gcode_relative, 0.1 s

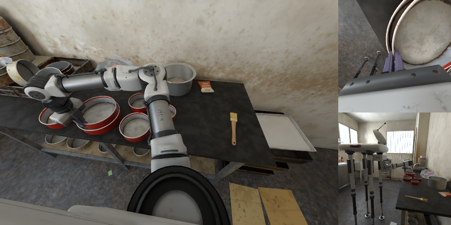R 511 460 858, 6 -2 -100, 98 -18 7, 4. Base. Head 8 50. Camera 247 11 1326, 64 9 -77, 14 -99 0

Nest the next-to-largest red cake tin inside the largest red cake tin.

G91 G1 X0.9 Y-0.7 Z-6.8 A0.0 B0.0 C0.0 S0.0
